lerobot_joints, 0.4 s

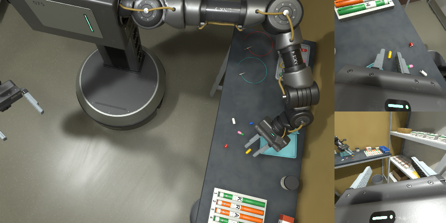R joints 58 33 -42 139 -47 -34 -100, 481 -15 256, 52 85 -10, 83 -48 29, 110. L joints 56 104 -81 82 -35 44 -130, 360 690 32, 55 -41 -73, -60 -80 0, 31. Torso joints 649. Camera 568 431 1085, -25 -6 -97, -23 97 0
{"right_j1.pos": 58.4, "right_j2.pos": 33.4, "right_j3.pos": -41.8, "right_j4.pos": 138.7, "right_j5.pos": -46.9, "right_j6.pos": -34.3, "right_j7.pos": -99.7, "right_grip.pos": 100, "left_j1.pos": 56.1, "left_j2.pos": 103.6, "left_j3.pos": -80.8, "left_j4.pos": 81.8, "left_j5.pos": -35.2, "left_j6.pos": 43.5, "left_j7.pos": -129.9, "left_grip.pos": 28, "t1.pos": 649.0}

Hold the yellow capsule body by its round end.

{"right_j1.pos": 58.4, "right_j2.pos": 33.4, "right_j3.pos": -41.8, "right_j4.pos": 138.7, "right_j5.pos": -46.9, "right_j6.pos": -34.3, "right_j7.pos": -99.8, "right_grip.pos": 100, "left_j1.pos": 56.5, "left_j2.pos": 102.8, "left_j3.pos": -83.8, "left_j4.pos": 81.6, "left_j5.pos": -32.0, "left_j6.pos": 43.2, "left_j7.pos": -129.2, "left_grip.pos": 24, "t1.pos": 649.0}
